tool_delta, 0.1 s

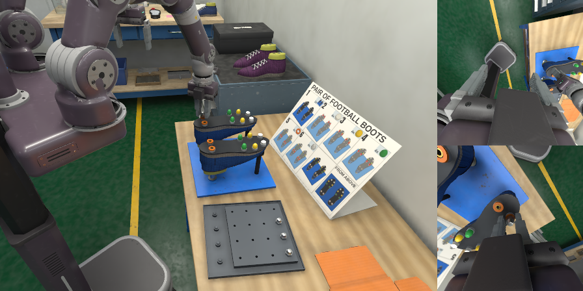R -42 540 879, 0 100 0, -94 -1 35, 24. L -285 333 984, 0 100 0, 99 0 -16, 94. Base. Camera 724, 2 62 79, 100 -3 0

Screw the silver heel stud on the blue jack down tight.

R499501499500500498507 L500500500500500500500 B500500500
